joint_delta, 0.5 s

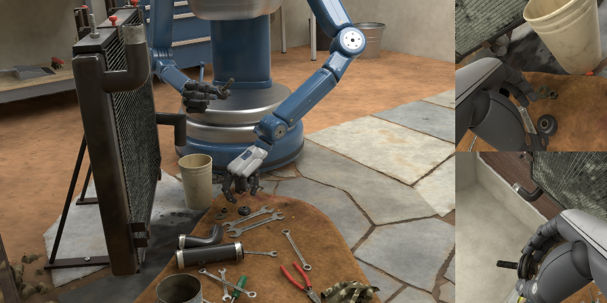R joints -5 13 -38 100 48 19 38, 610 89 488, 46 88 7, 85 -46 26, 44, tips 21 34 176, 33 100 178, 9 99 177, -14 61 79, -31 59 72. L joints 22 35 -67 78 45 -24 -9, 566 141 83, -1 0 -100, -64 76 0, 63, tips 22 -25 176, 34 -108 178, 9 -109 178, -14 -57 94, -30 -55 85. Torso joints 36. Camera 2071 504 942, -88 -24 -40, -24 97 -6

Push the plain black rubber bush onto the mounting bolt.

R500500500500500500500485t503540487i497479494m500480493r500500499l501500501 L515474466425554549452485t499497500i500504500m500505500r499500500l500500501
